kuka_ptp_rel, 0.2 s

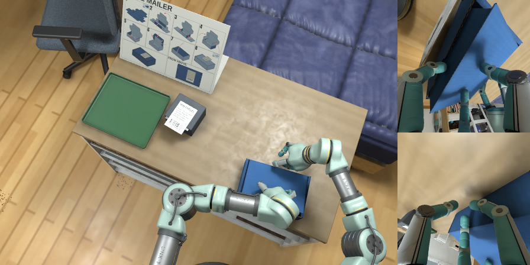R joints 79 22 -74 55 -113 92 -3, 658 -114 801, 6 42 -91, -99 -5 -9, 26, tips 0 -20 147, 18 11 147, -18 13 147. L joints 83 1 -82 94 102 -117 2, 513 -94 847, 35 -5 -94, 56 81 16, 66, tips 0 41 146, 37 -22 147, -35 -18 146. Torso joints 249. Base. Camera 267 112 2052, 33 7 -94, 19 -98 0

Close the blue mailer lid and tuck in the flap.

R: PTP_REL {A1 -0.14, A2 0.00, A3 0.02, A4 0.00, A5 -0.01, A6 -0.13, A7 0.00}
R: GRIP(25.4)
R: SET_middle({middle_x 0.2, middle_y -2.9, middle_z -0.9})
L: PTP_REL {A1 -1.72, A2 0.01, A3 0.29, A4 0.62, A5 -1.24, A6 -0.77, A7 0.58}
L: GRIP(61.9)
SET_torso({t1 1.5})
